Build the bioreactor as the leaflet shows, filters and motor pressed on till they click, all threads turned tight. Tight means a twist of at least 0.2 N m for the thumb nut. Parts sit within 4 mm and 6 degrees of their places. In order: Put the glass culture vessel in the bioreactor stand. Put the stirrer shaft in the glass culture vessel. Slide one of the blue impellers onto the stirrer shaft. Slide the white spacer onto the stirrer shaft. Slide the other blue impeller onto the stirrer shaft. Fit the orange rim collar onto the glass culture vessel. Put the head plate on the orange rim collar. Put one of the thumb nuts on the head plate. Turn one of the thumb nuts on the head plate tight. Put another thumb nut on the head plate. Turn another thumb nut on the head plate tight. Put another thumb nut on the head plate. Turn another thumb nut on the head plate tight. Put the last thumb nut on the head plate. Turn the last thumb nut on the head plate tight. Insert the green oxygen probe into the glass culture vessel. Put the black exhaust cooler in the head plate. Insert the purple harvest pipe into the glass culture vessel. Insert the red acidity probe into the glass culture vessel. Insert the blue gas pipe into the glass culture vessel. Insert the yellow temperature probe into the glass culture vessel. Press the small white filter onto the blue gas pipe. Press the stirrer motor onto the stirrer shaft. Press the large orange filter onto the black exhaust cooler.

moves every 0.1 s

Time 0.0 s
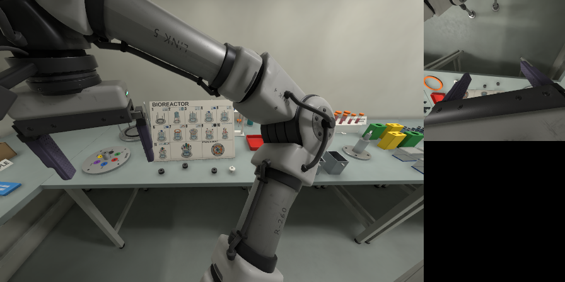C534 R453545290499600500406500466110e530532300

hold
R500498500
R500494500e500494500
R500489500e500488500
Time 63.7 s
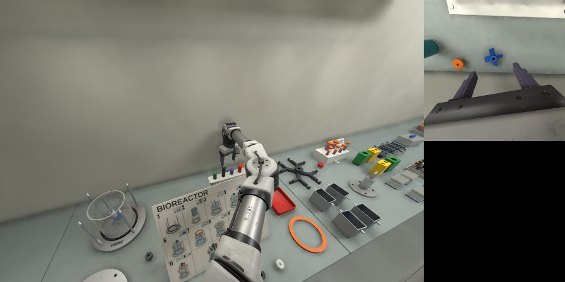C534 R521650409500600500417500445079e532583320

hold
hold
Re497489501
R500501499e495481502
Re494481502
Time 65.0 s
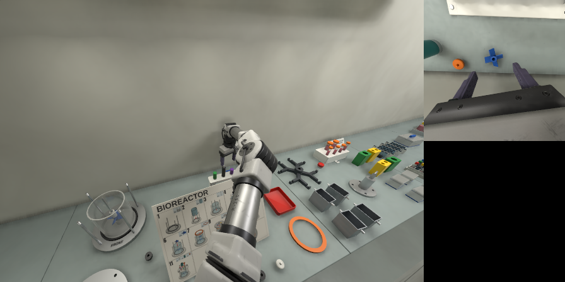C534 R520650409500600500417500445079e526569321

Re493493502
R500500500e491492503
R501500499e491491502
R501500499499501500500e489493503
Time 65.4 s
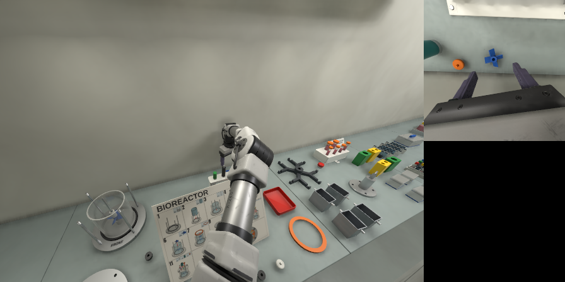C534 R520650409500600500417500445079e522566322

R501500500e491496502
R500499501500500500500e495497501
hold
R500500499
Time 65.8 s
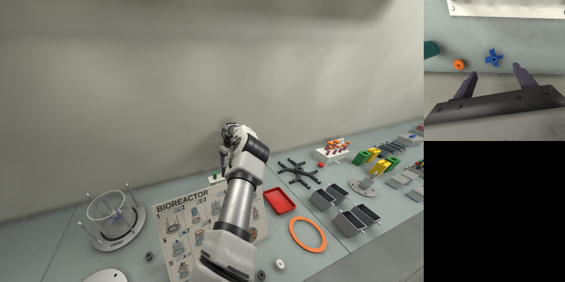C534 R520650409500600500417500445079e520565323

hold
hold
R500506501
R500513501e503511501
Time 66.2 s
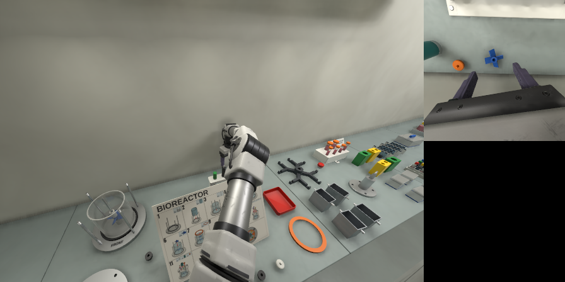C534 R520652409500600500417500445079e520565323

R500523501500499500500e506519501
R500529501e507525502
R500530501500499500500e506528502
R500528501e503525502
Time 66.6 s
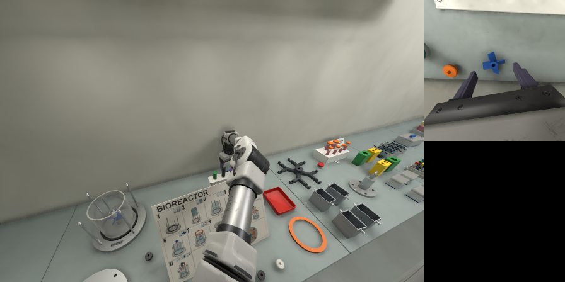C534 R521663409500600500417500444079e522575324

R500525501e502522500
R499522501e502521499
R500518500e502517499
R500513500e501511500
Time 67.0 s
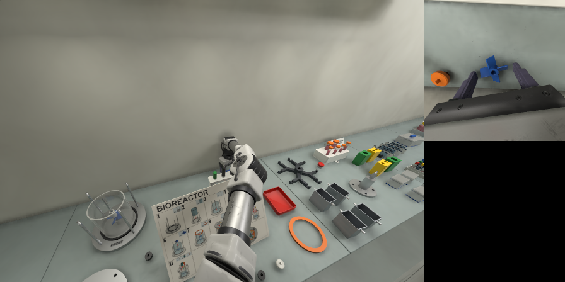C534 R521672409500600500417500444079e523584324

R500507500
hold
hold
R500500500500500500460
R500500500500500500460
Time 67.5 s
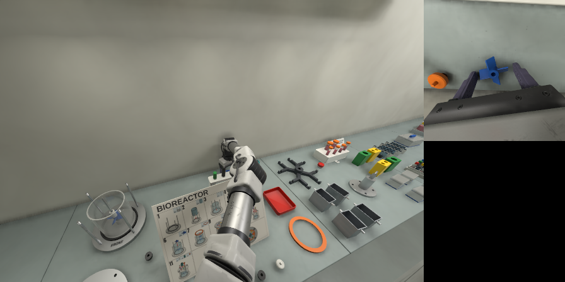C534 R521673409500600500417500444079e523586324

R500500500500500500460
R500500500500500500460
R500500500500500500490
R500500500500500500490
R500500500500500500490
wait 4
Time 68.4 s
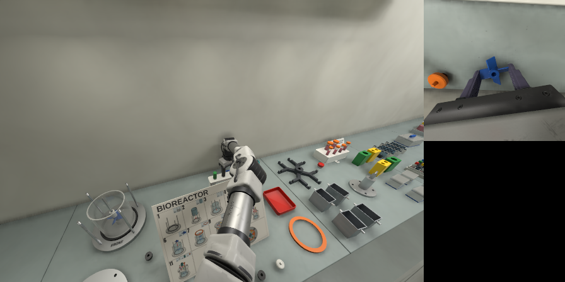C534 R521673409500600500417500444059e523586324

R500493500
R500483500e507492497
R500468501e510485494
R500456500e509475494
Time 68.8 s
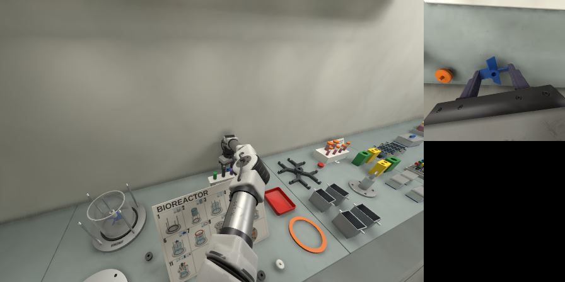C534 R521667409500600500417500444059e525583323

R499447499500498500500e506467495
R495446497500494500500
R486455491500486500500
R477466484499476501500
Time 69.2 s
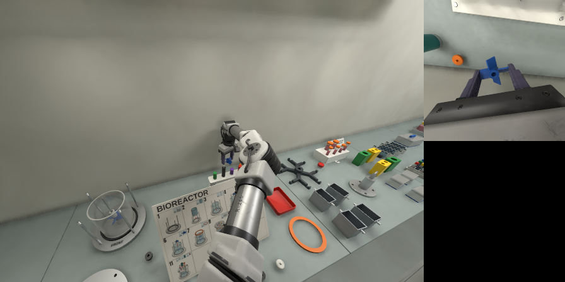C534 R518645407501600500424501436059e528568320

R469472480499468501500
R466474478500464501500
R464475476500463500500e508480489
R463474476499462500500e509489490
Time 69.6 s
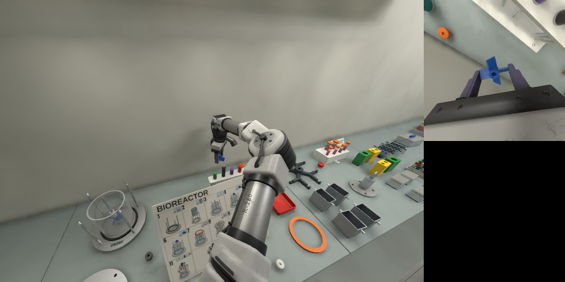C534 R504633398501600501465501406059e532556315

R463474477499462501500e508493492
R464475477499463501500e507497494
R464475476500463500500e507503497
R463474476500463500500e504504499
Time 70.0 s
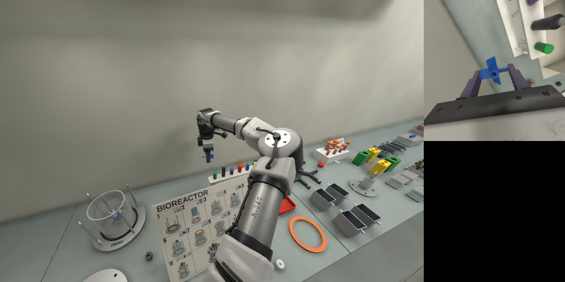C534 R488622388501600501521500402059e535555312

R464474477499463501500e499498500
R463474477499462501500e497503503
R463474477500462500500e495504505
R465475477500463500500
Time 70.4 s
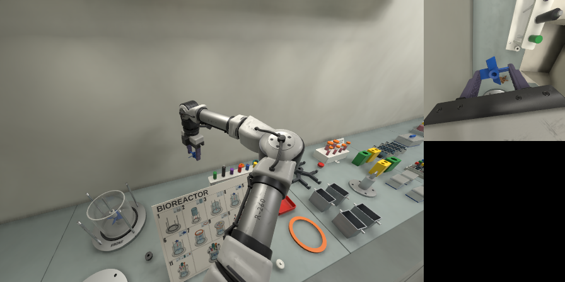C534 R472611377500600501570500429059e534556313

R468477478499466500500
R471480481499470500500
R479486487500479500500
R487491492500487501500
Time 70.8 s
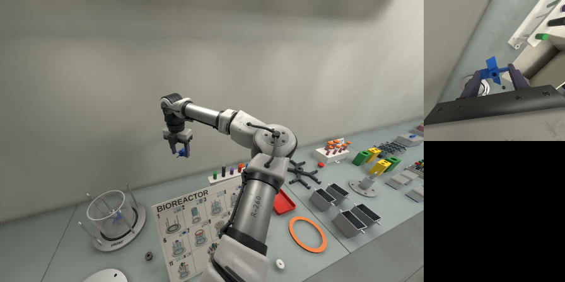C534 R460603370501600501594500465059e530553314

R494496496
R498499499500498500500
hold
hold
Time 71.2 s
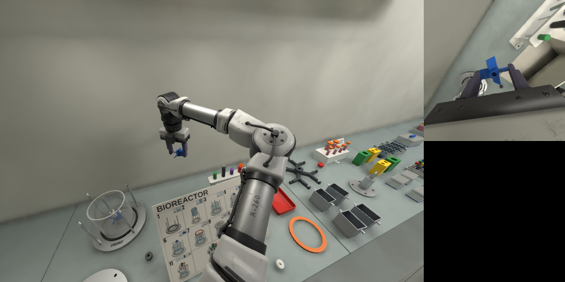C534 R458602368500600501596500471059e530553314

B499500500
B493504500
B482510500
B468516500
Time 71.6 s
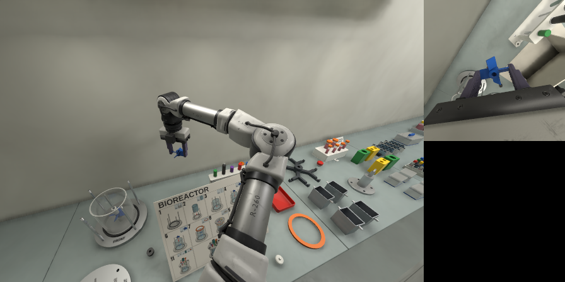C535 R458602368500600500596500471059e530553315

B457521500
B450525500
B447527499
B448526499
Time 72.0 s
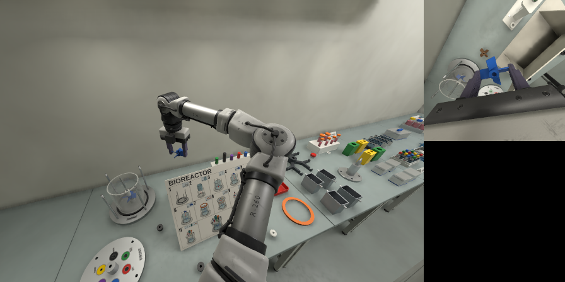C534 R458602368500600501596500471059e530553318

B452524500
B460520500
B472514500
B485507500
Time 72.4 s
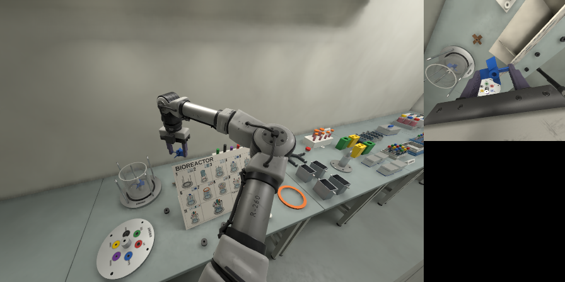C534 R458601369500600501596500471059e530553316

hold
hold
hold
hold
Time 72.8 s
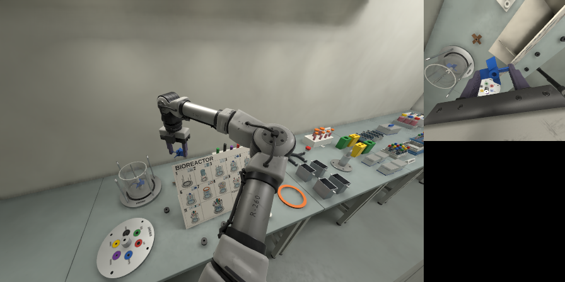C534 R458602368500600501596500471059e530553314

hold
hold
hold
R493500500
R484500500
